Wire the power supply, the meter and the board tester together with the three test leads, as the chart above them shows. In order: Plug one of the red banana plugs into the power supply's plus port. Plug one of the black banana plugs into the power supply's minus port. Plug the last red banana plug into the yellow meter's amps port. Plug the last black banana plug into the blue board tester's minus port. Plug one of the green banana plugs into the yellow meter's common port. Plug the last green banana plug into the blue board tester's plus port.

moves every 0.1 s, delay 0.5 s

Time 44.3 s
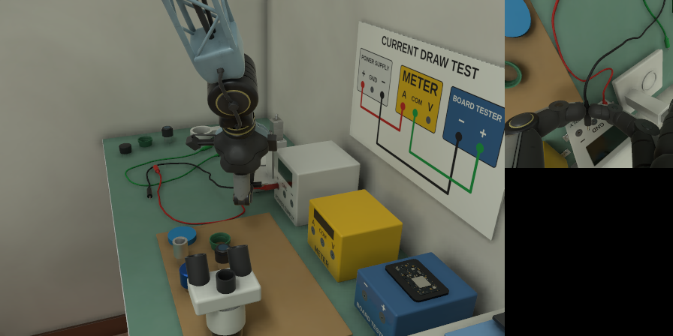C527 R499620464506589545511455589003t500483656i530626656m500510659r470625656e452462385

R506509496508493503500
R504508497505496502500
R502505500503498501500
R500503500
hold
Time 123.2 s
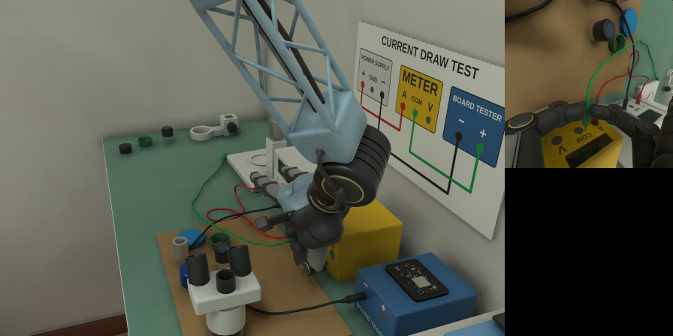C527 R517625423479580556471440575003t500483656i530625657m500510658r470626655e462479365

R503509502501501500500
R504509502
R505508502
R506505502
R506502502
R506500502
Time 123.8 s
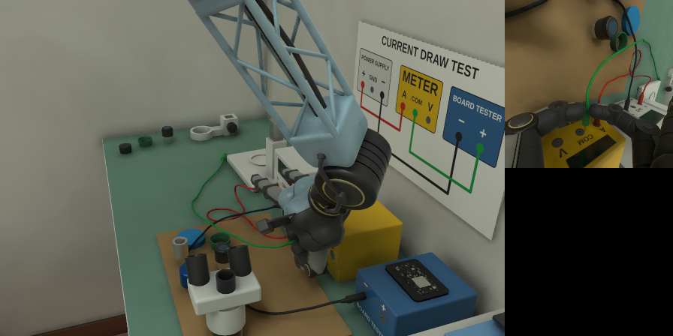C527 R517627424479580556471440575003t500483656i530625657m500510658r470626655e462481365

R507500503
R508500503
R510500503
R511499503
R511499504
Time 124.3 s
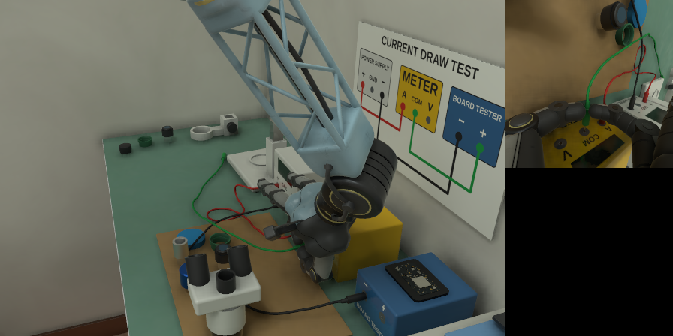C527 R520630425479580557472439574003t500483656i530625657m500510658r470626655e464485365

R510499504
R509499503
hold
hold
hold
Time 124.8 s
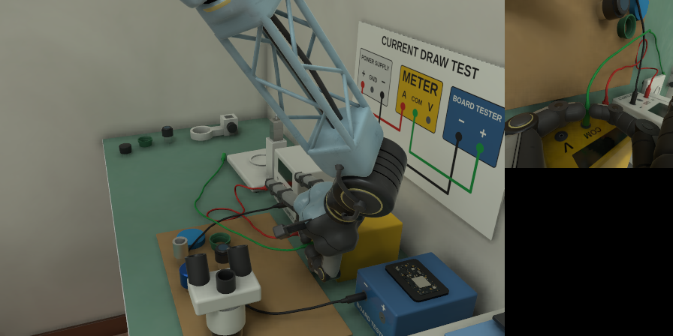C527 R524630426479579557472439575003t500483656i530625657m500510659r470626655e466487367

R505499502
R503499501
R500499500
R498499500e499497504
R497499500e499497504
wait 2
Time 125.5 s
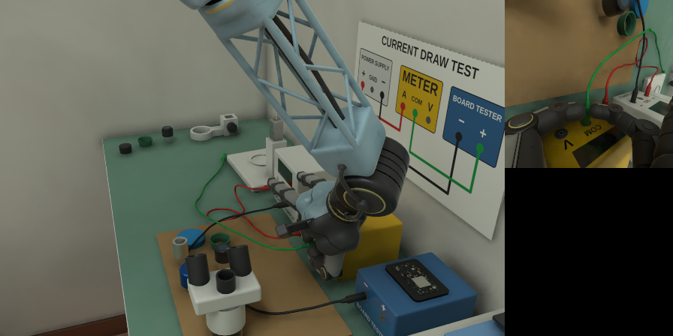C527 R525630426480579557473439575003t500483656i530625657m500510659r470626655e466488367

hold
R499499500t500513492m500478484r500500501
Rt500505497i500501500m500491495
Rt500499500m500499500
Rm500501500
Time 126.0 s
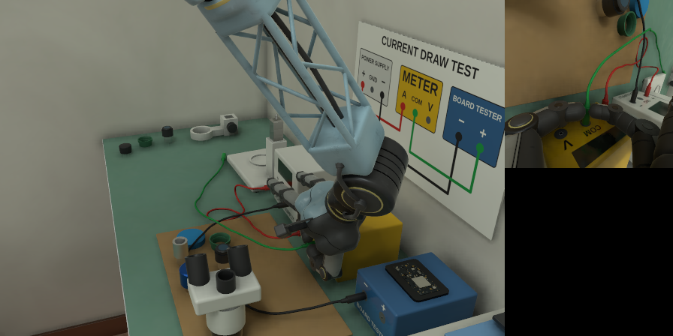C527 R524630426480580557472439575003t500483656i530625657m500510659r470626655e466487368

R500500500t500499500
Rt500499500i500499501m500501500
Rt500497500i500500501m500503500r500500499
Rt500493501m500509500r500500499
Rt500493501m500511500r500499500
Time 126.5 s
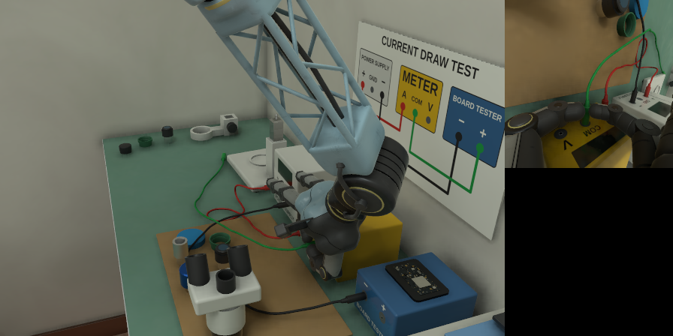C527 R524630426479580557472439574005t500482656i530625657m500510659r470626656e466487368

Rt500496502m500508501
Rt500499501r500500501
R500499500t500500501m500502501r500499501
R499497498t500497500m500504500r500500501
R499492496
R499486494
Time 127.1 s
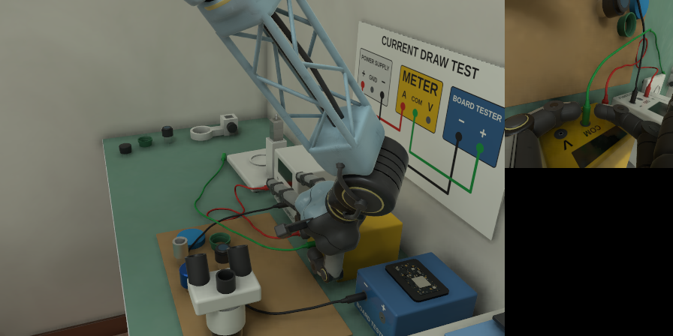C527 R524630426480580557472439574017t500477656i530625657m500518659r470625656e466487368

R499478494
R499470494
R498463496
R497460501
R495462510
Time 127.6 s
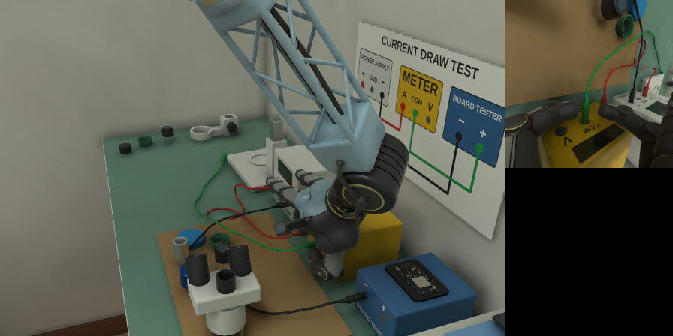C527 R524627425480580557472439574027t500473657i530624658m500524660r470626656e465486367

R492467519
R489474527499499500500
R487482533498498497500e488479522
R485490538497497494500e488480525
R484496539496496491500e487480526
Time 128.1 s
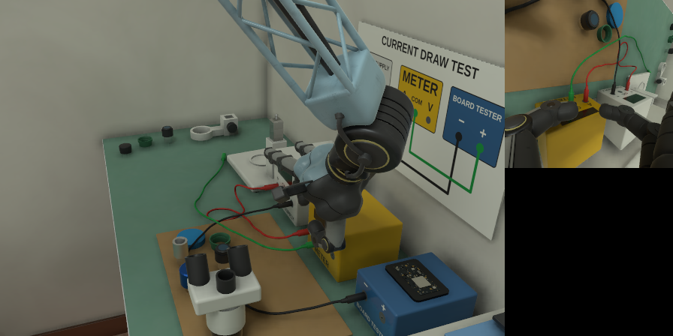C527 R523610424480580557472440575029t500473657i530624658m500525660r470624657e459474366

R484498537494494488500
R485499535493492484500
R486498534491490480500
R486498531490489479500
R486499531490488478500
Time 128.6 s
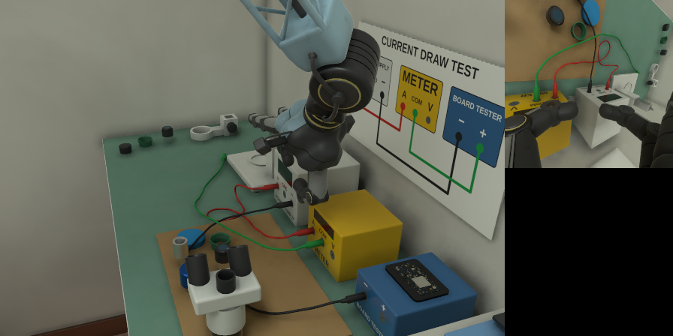C527 R517600440483583554466444576029t500473657i530624658m500525660r470624657e452462375

R486500531490487478500
R486499533490486479500
R485499534491485481500
R485499535492485482500
R485500535492484484500e475495543
